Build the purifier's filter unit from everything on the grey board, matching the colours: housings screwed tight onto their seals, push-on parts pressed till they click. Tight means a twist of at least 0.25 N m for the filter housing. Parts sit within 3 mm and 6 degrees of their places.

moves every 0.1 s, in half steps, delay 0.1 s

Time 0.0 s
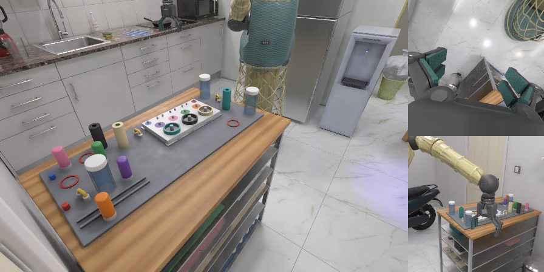C536 R442575633500600500596500473112e551474605

hold
B502500502
B508500509
R501500498 B516500518
B524501527
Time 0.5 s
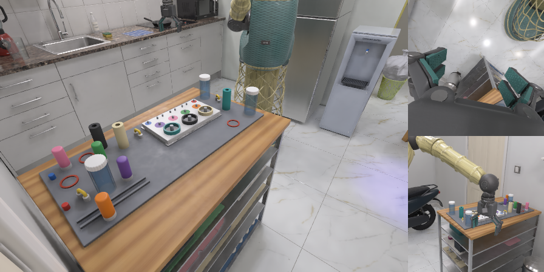C536 R443575629500600500597500475112e551473603

R501500494 B532501536
R503500495 B539502543
B545502551
B552503557
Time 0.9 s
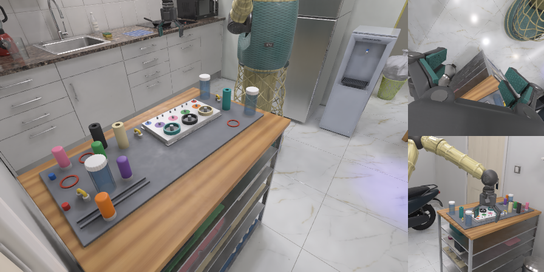C536 R449575593500600500599500487112e559474584

B558503564
R505498496 B562504568
B565504573
B568505575
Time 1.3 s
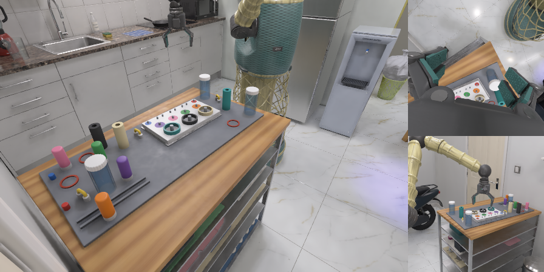C536 R468575537500600500600500507112e577474551

R503498499 B570505578
R504500497 B571505578
B571505579
B570505578
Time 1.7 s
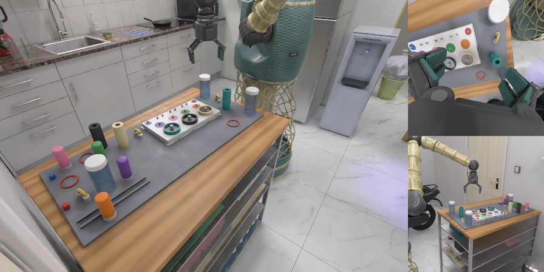C536 R505576476500600501595500530112e607474516

B568505576
B564505571
B561505567
B557504561
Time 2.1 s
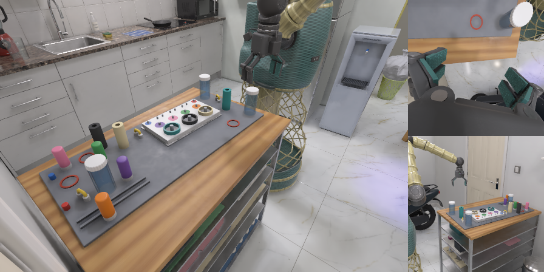C536 R553575429500600501586500551112e644474491

R498498504 B551503554
B544503548
B538502542
B530502532
